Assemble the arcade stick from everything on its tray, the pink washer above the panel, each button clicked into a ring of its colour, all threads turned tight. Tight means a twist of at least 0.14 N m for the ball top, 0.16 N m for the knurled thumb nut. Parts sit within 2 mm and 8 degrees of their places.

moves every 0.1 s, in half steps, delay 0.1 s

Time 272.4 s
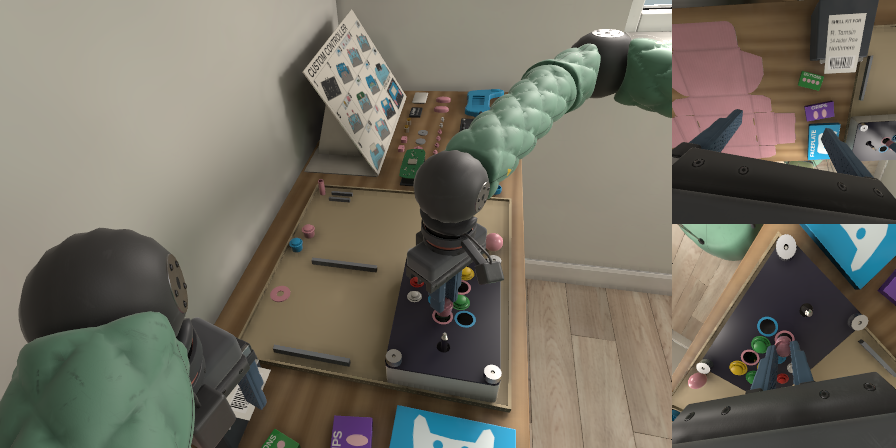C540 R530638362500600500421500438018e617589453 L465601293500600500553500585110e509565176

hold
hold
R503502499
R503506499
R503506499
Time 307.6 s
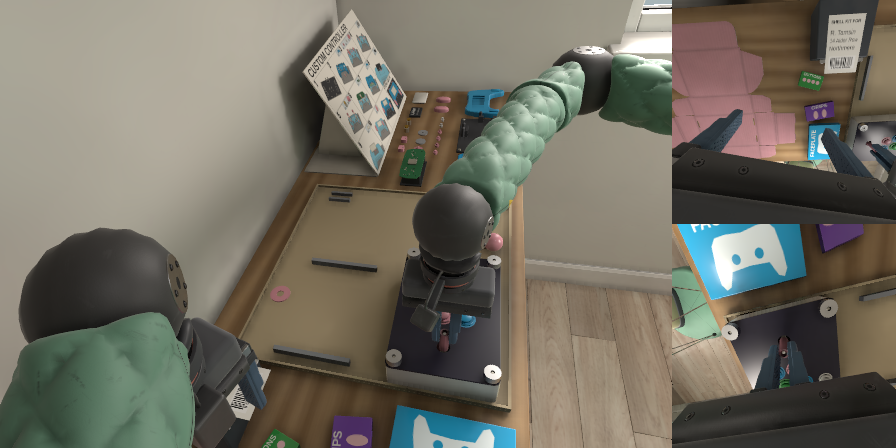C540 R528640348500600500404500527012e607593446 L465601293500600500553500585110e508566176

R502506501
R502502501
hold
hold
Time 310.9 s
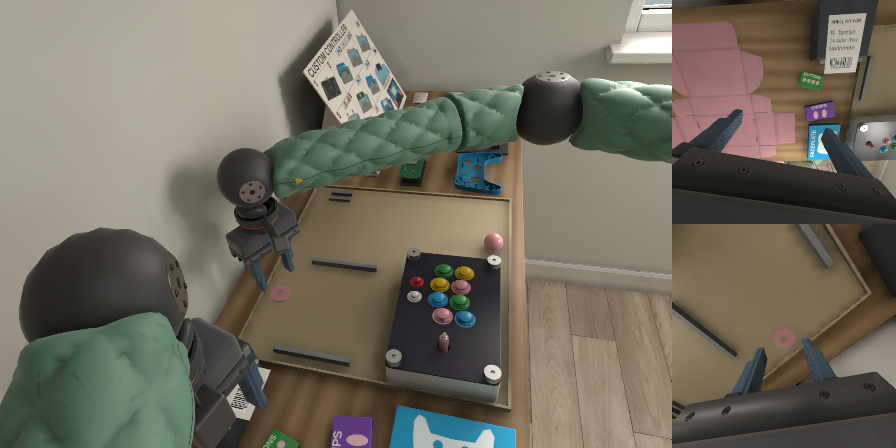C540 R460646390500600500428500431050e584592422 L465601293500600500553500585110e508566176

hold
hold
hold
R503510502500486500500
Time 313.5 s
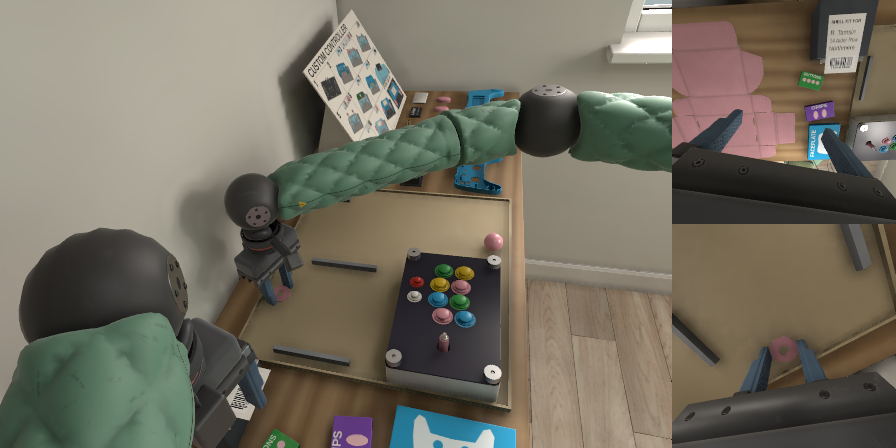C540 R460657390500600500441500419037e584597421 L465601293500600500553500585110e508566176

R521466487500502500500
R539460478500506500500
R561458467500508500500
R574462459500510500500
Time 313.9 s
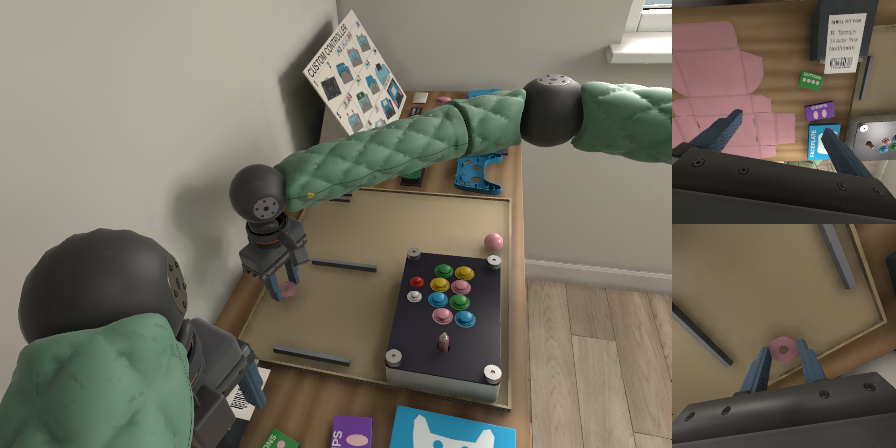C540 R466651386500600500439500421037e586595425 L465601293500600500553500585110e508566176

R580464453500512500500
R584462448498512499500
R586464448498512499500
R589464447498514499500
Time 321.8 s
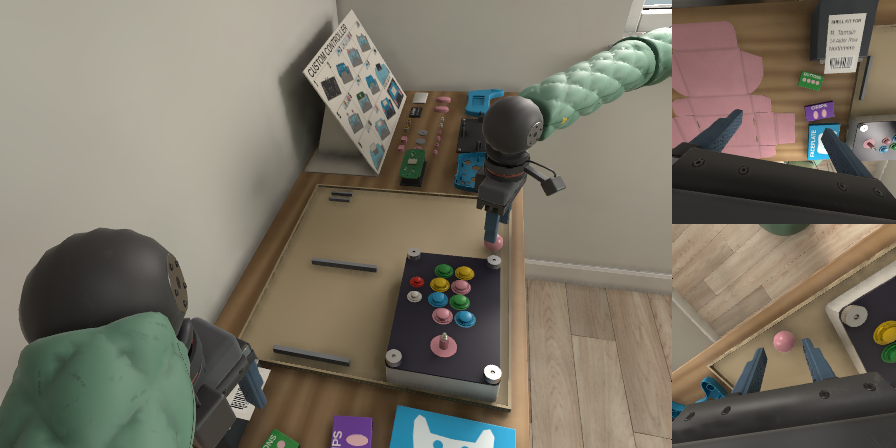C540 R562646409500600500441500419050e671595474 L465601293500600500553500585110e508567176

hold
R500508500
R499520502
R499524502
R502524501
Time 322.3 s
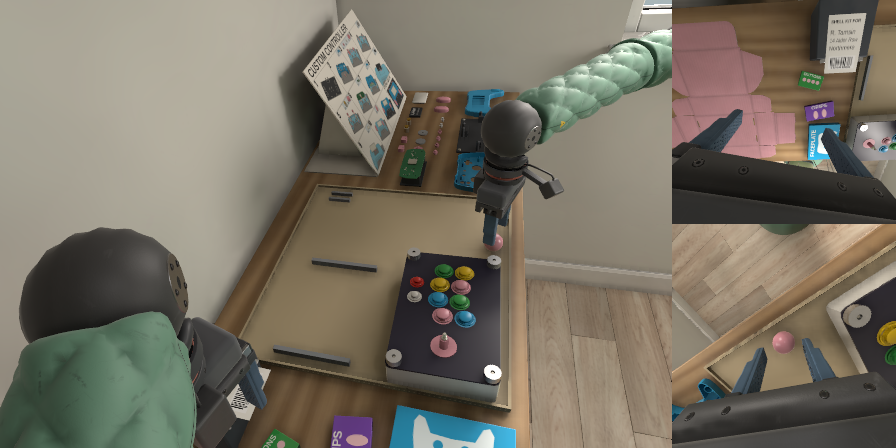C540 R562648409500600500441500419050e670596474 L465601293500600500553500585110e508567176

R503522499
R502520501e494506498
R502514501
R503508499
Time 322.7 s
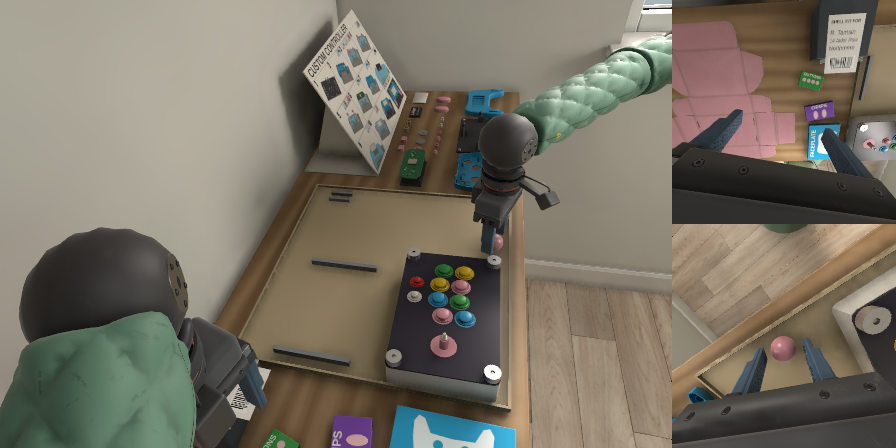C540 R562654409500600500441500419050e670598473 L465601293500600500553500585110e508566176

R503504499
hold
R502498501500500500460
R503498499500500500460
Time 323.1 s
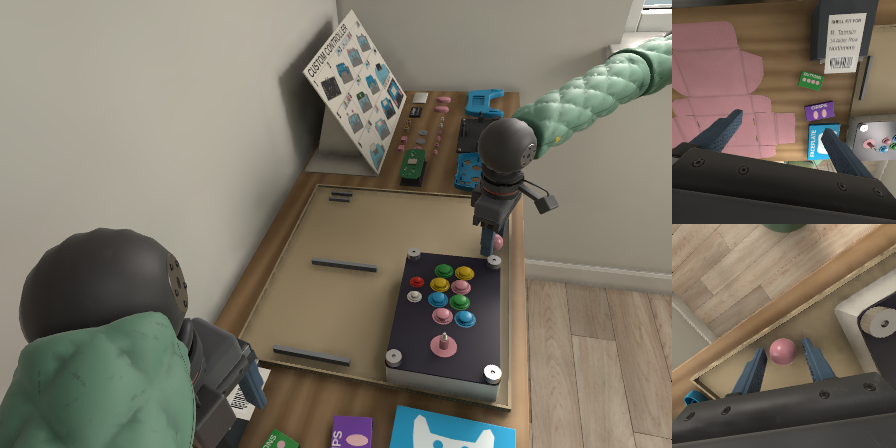C540 R562655409500600500441500419050e670598473 L465601293500600500553500585110e508566176

R503498499500500500460
hold
R502498501500500500490
R502498501500500500490
R502498501501500503490
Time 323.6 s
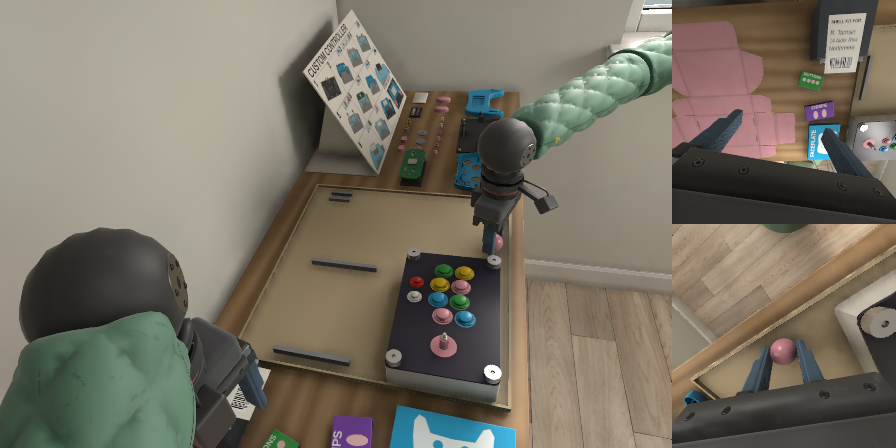C540 R562655409501600500441500419033e670598473 L465601293500600500553500585110e508566176

hold
R503498499500500500500
hold
hold
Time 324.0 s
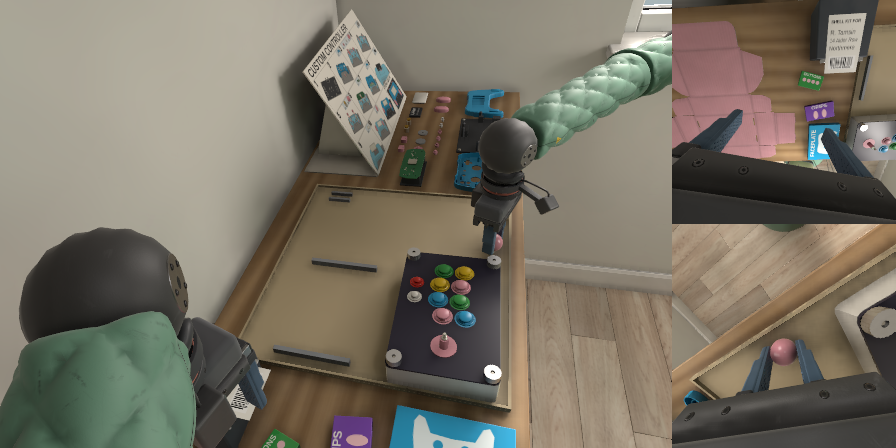C540 R562655409500600500441500419033e670598473 L465601293500600500553500585110e508566176

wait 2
R501488498500498500500
R499476494500496500500
R492462483500490500500
R485450468500482500500
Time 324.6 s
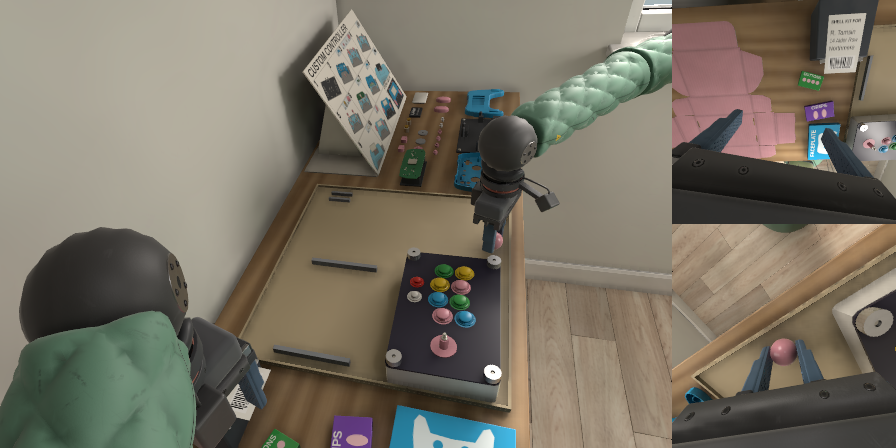C540 R561653408500600500443500418033e670597473 L465601293500600500553500585110e508566176

R478440454500474500500
R472440445500468500500
R465450435500462500500
R464466429500460500500e416486477
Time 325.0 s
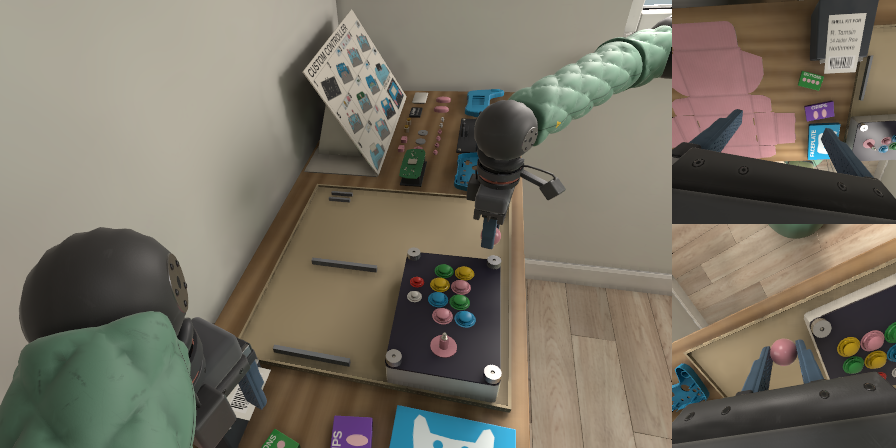C540 R556642399500600500459500409033e659593472 L465601293500600500553500585110e508566176

R461476425499456502500 Le494500513
R458480423499454502500
R457480420499454502500
R460484420500454500500
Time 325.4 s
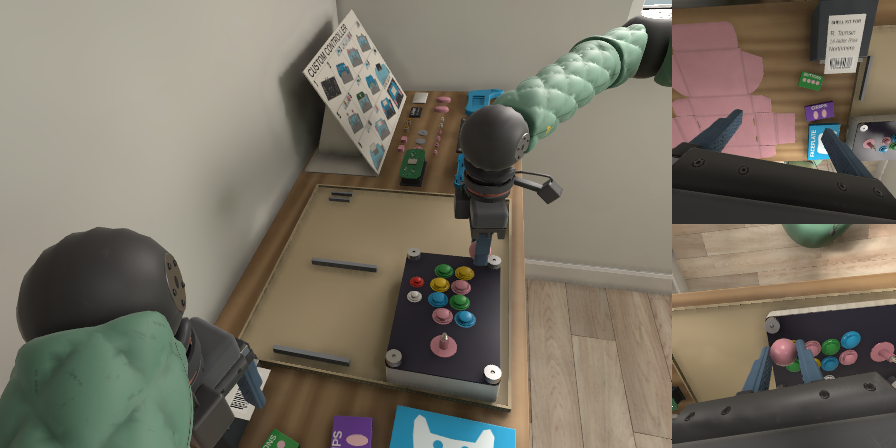C540 R547636383500600500491500400033e641589466 L465601293500600500553500585110e508565176

R459482421500454500500
R459482421500454500500
R459484421499454502500
R460486424499456502500
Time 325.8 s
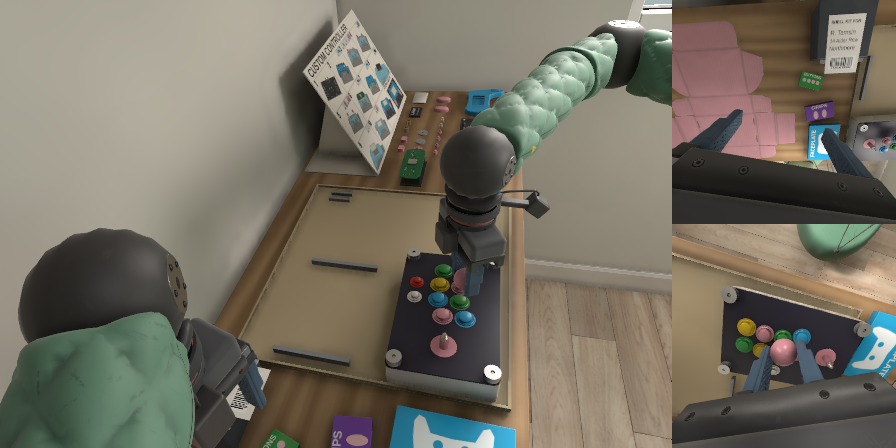C540 R537633365500600500526500403033e623588457 L465601293500600500553500585110e508566176

R467490434500462500500
R474496449500470500500
R485504465499478502500
R494510481499488502500
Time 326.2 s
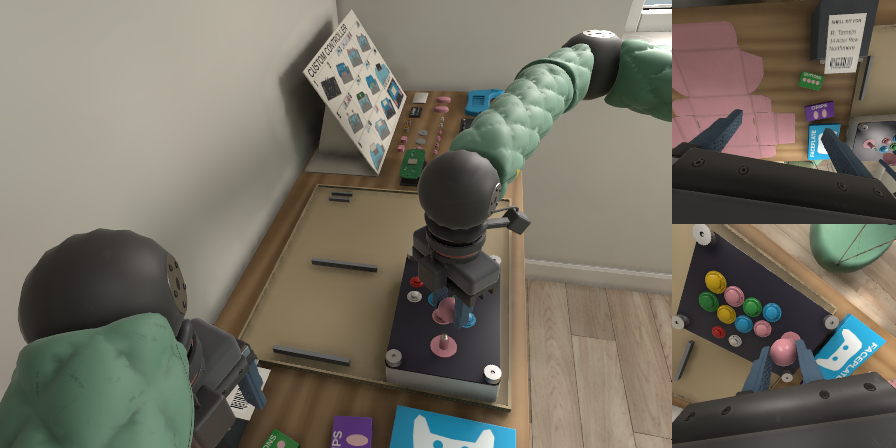C540 R529631350501600500553500415033e609587447 L465601293500600500553500585110e508566176

R499508494
R501502498
R501500498
hold
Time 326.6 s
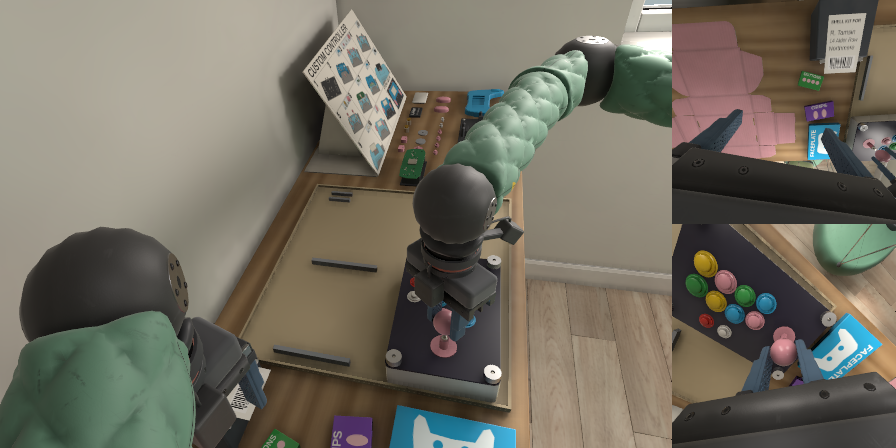C540 R528633348500600500557500418033e607589446 L465601293500600500553500585110e508566176

R503498499500498500500
hold
hold
R504498501
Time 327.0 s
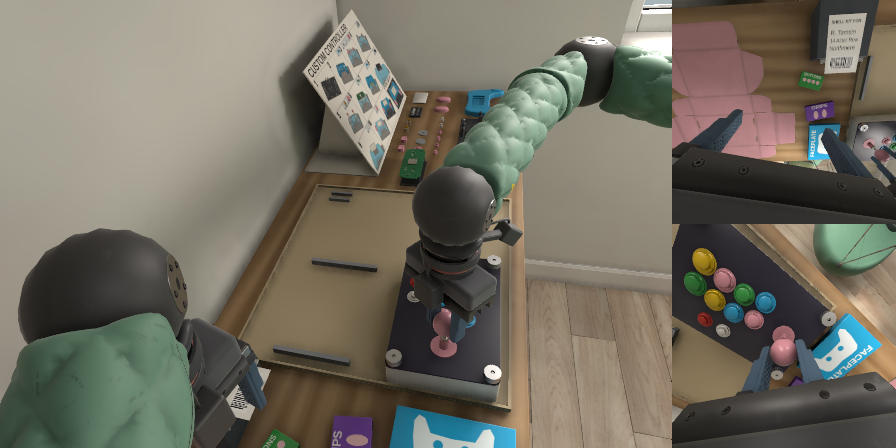C540 R528634348500600500558500419033e606589446 L465601293500600500552500585110e508566176

R504502501
R502502501
R502502501
R503504499
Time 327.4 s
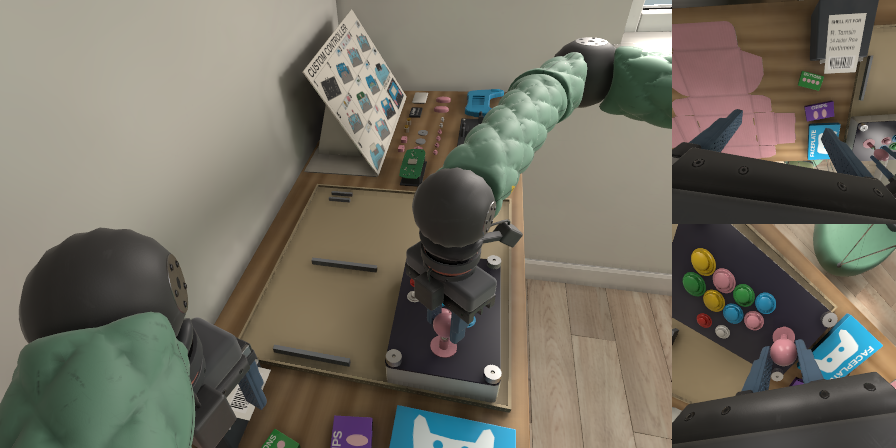C540 R528634348500600500558500419033e607589446 L465601293500600500553500585110e508566176

R503504499
R503504499
R502504501
R502502501
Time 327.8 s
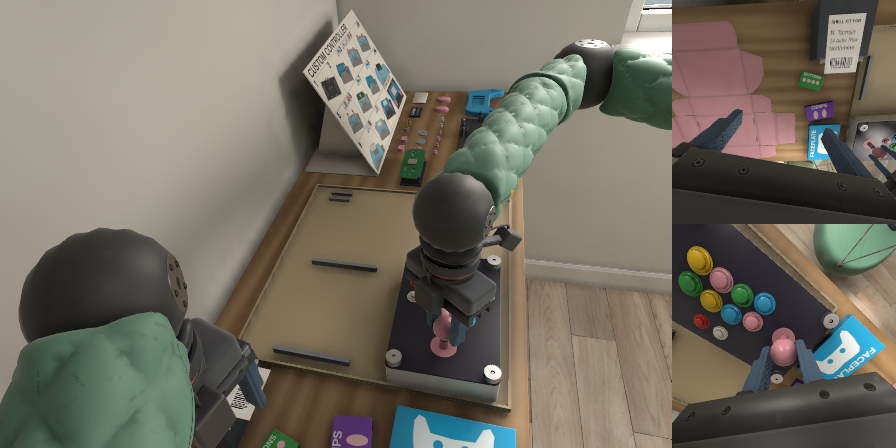C540 R528636348500600500558500419033e607590446 L465601293500600500553500585110e508566176

R502500501
hold
R504500501
hold
hold
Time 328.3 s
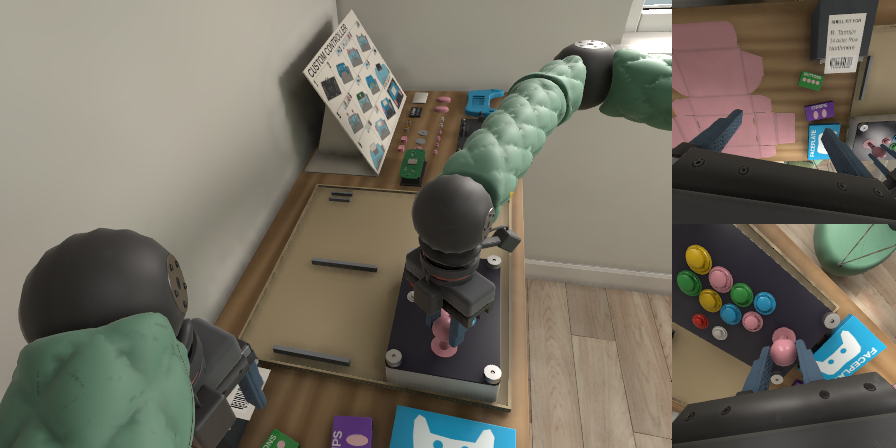C540 R528636348500600500558500419033e607591446 L465601293500600500553500585110e508566176

R503500499500522500500
R502500501500548500500
R502500501500574500500
R504500501500596500500
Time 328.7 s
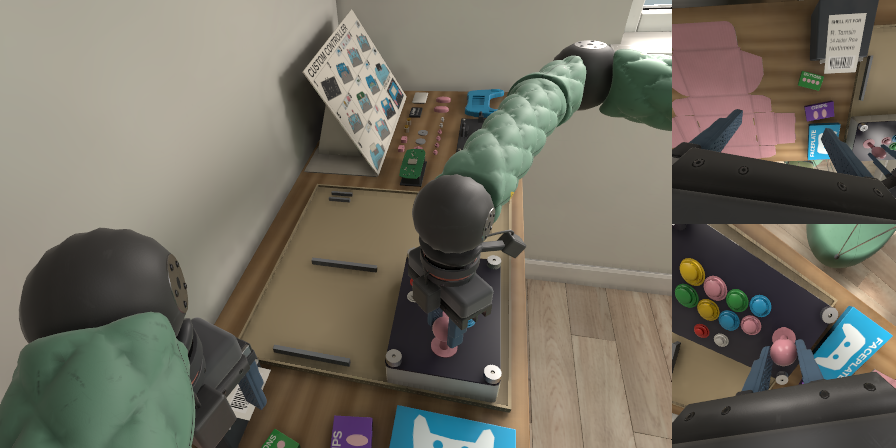C540 R527636348500600500543500410033e607591446 L465601293500600500553500585110e508566176

R504500501500606500500
R504500501500608500500e497500498
R504500501500606500500
R503500499500608500500
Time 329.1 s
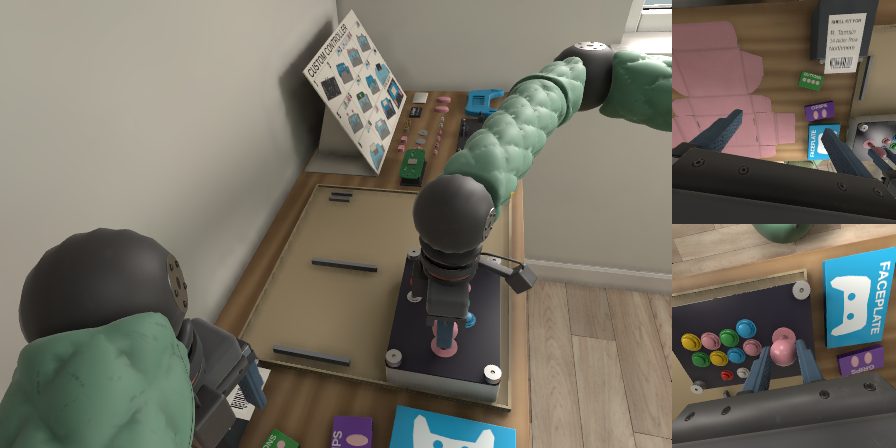C540 R528636348500600500469500405033e607591446 L465601293500600500553500585110e508566176

R503500499500608500500
R504500501500610500500
R504500501500608500500
R504500501498608499500
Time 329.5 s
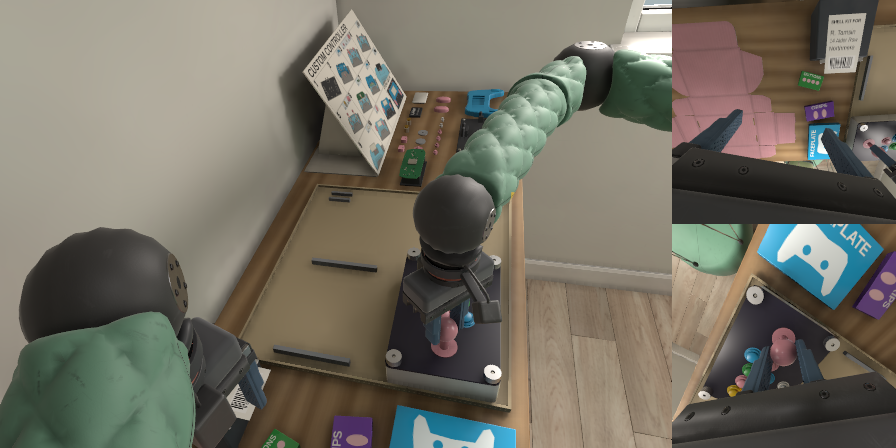C540 R528637348500600500409500458033e607591446 L465601293500600500553500585110e508566176

R503500499498610499500
R503500499500608500500
R503500499500608500500
R503500499500608500500
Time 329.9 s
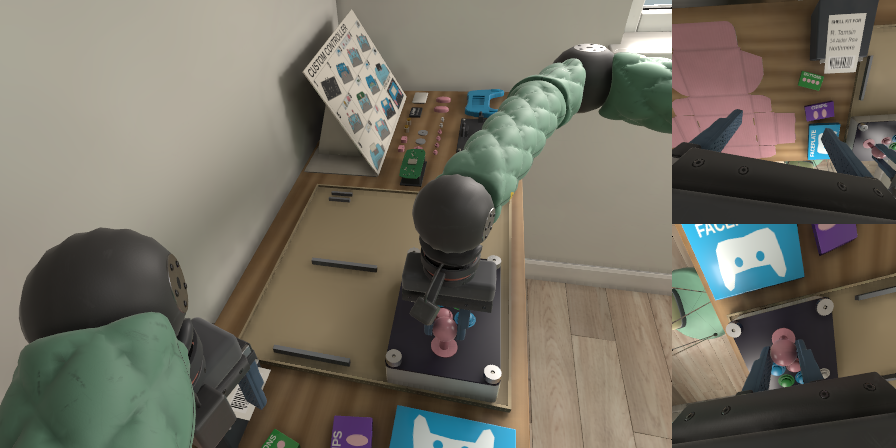C540 R528637348500600500407500537033e607592446 L465601293500600500553500585110e508566176

R503500499500610500500
R503500499500608500500
R503500499499606502500
R503500499499610502500
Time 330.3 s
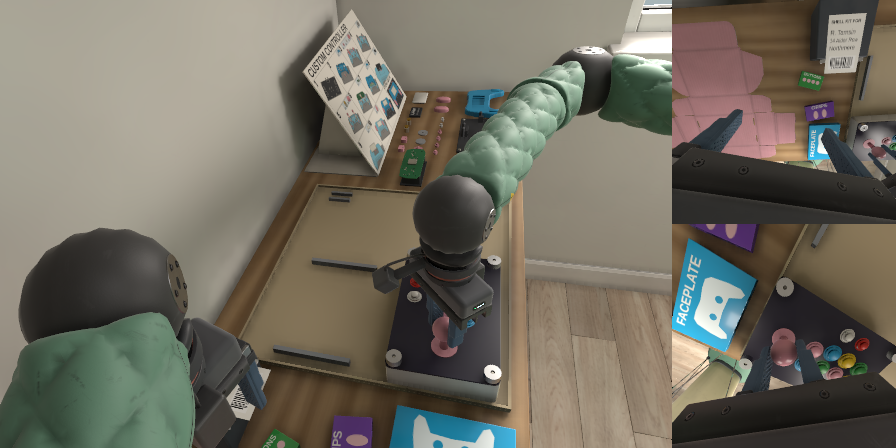C540 R528637348500600500463500593033e606593445 L465601293500600500553500585110e508566176

R503500499500610500500e496506495
R503500499500606500500 Le494502508
R503500499499606502500e498508499
R503498499499608502500
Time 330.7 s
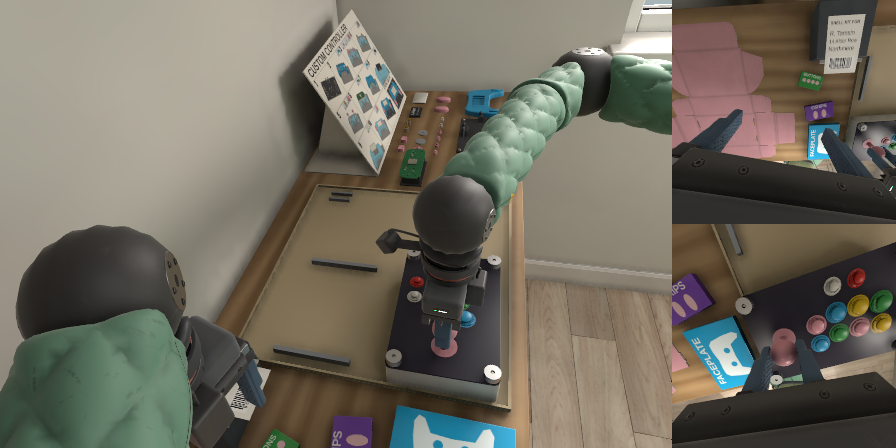C540 R528637348500600500543500590033e606594445 L465601293500600500553500585110e508565176

R503498499498608499500
R503498499500606500500
R503498499500606500500
R502498501500606500500
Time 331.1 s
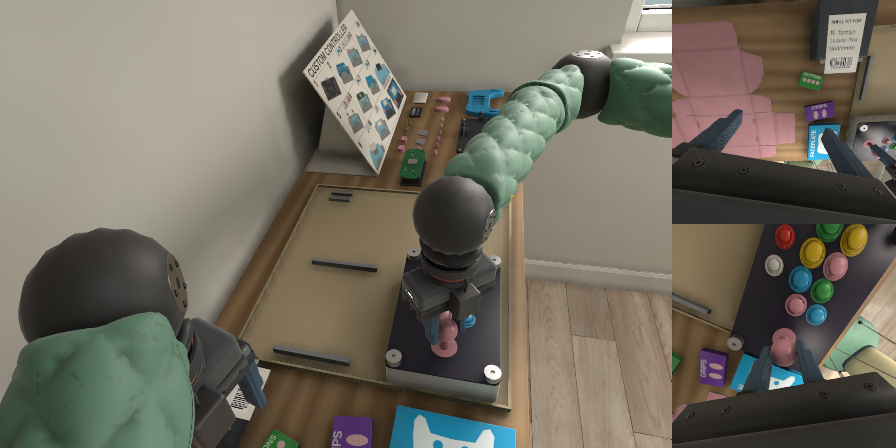C540 R528637347500600500595500530033e606595445 L465601293500600500553500585110e508566176

R502498501500580500500
R503498499499536502500
hold
hold
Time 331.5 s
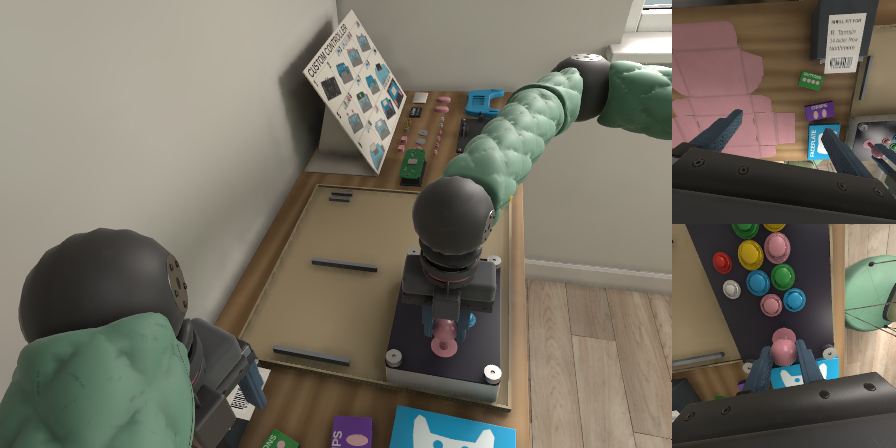C540 R528637347500600500597500475033e606596445 L465601293500600500553500585110e508566176

R503498499500478500512
R503498499500454500500
R503498502500426500500
R503496502500404500500
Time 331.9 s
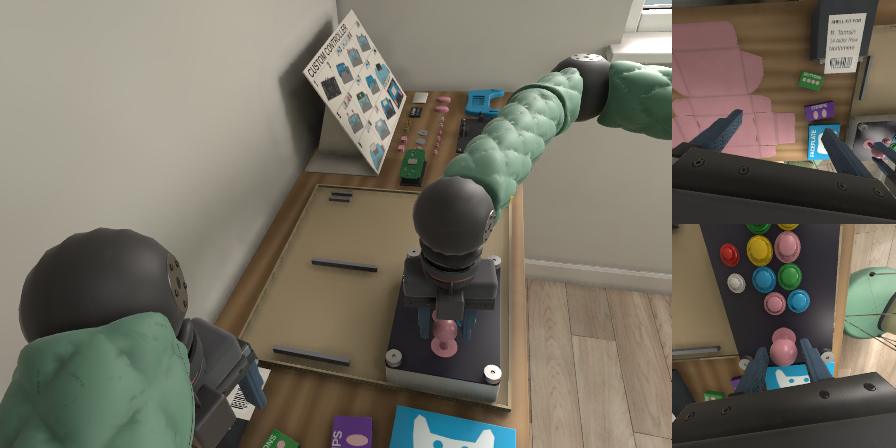C540 R528637347500600500600500492045e606596445 L465601293500600500553500585110e508566176

R502496501500394500500
R503496499500392500500e495494497
R503496499500394500500
R502494501499392502500
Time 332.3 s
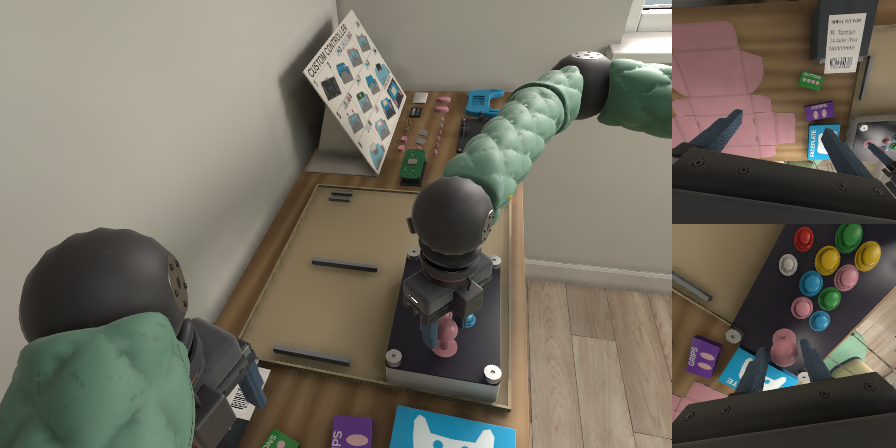C540 R528637348500600500578500563045e606595445 L465601293500600500553500585110e508566176

R503496502499394502500
R504498501500394500500
R503498499500394500500
R503496499500394500500
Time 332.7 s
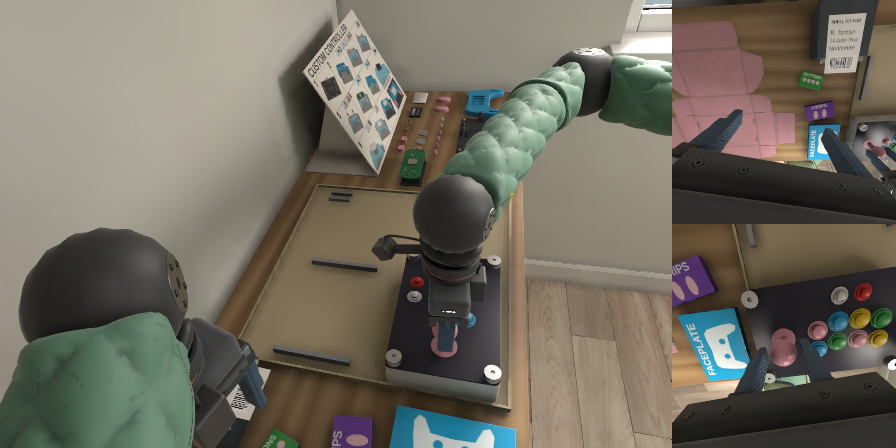C540 R528637348500600500507500600045e606594445 L465601293500600500553500585110e508566176

R503496499500394500500
R503498499499394502500
R502498501499392502500
R503498502500394500500e497496498
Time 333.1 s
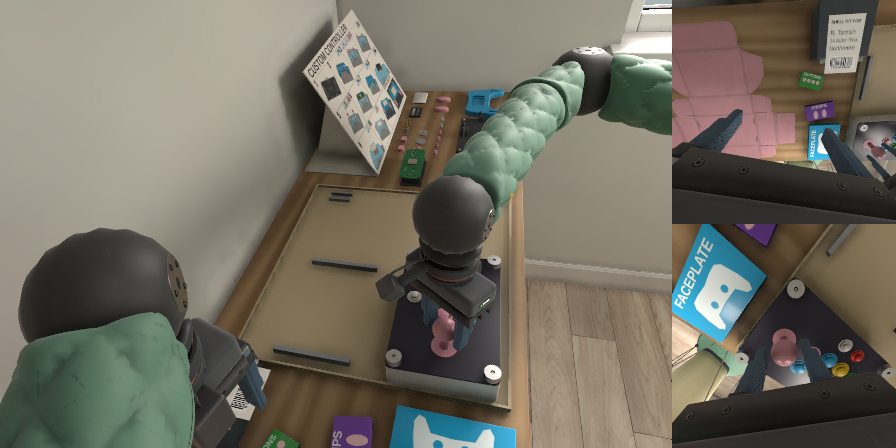C540 R528637347500600500432500573045e606593445 L465601293500600500553500585110e508566176

R503496499500392500500
R503496499500392500500
R502496501500392500500
R502498501500394500500
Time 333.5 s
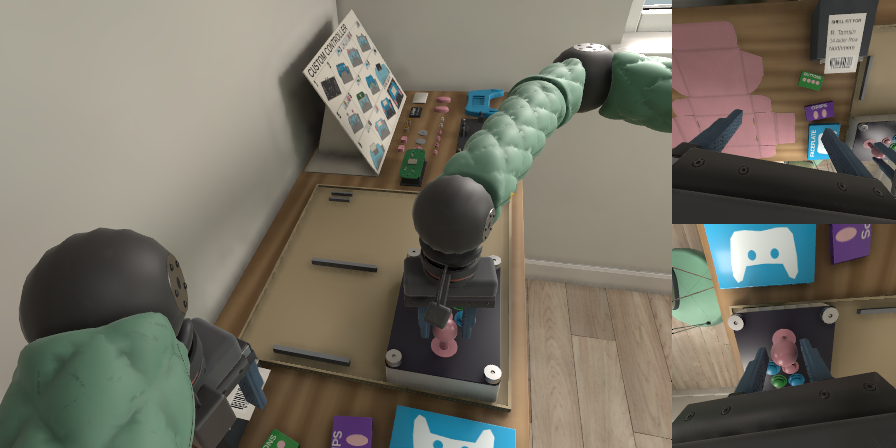C540 R528637348500600500400500501045e606592445 L465601293500600500553500585110e508566176

R503498499500396500500
R503498499499392502500
R503496499499392502500
R503496502502392501500
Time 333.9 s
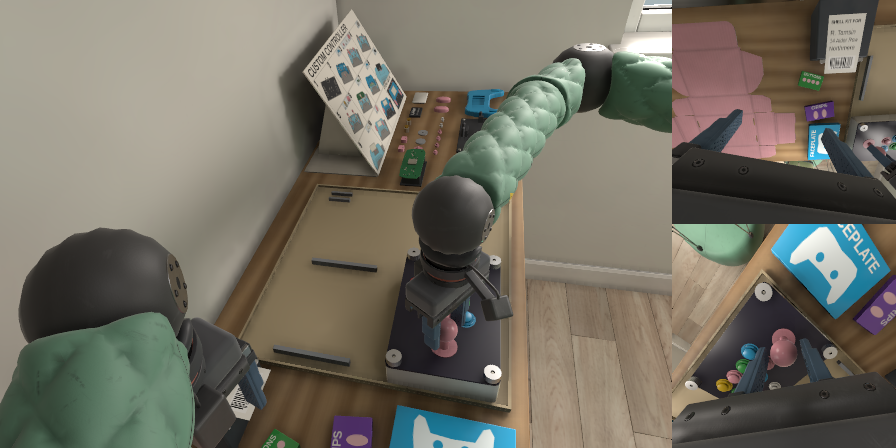C540 R528637347500600500431500428045e606592445 L465601293500600500553500585110e508566176

R503496502502394501500
R503498499500394500500e497498498
R503498499500392500500
R502496501500394500500
